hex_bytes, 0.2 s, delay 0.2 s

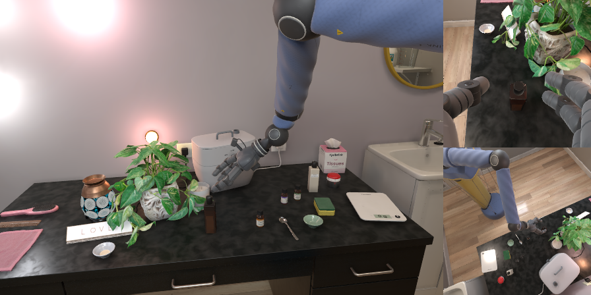R -29 455 927, -76 64 8, 10 0 99, 78, tips 0 -52 177, 15 49 178, -15 49 178. Camera 670, -1 33 94, 100 4 0

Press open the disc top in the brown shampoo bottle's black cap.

7DD9638DA81B7FB7F37CF800800800800800800800800800
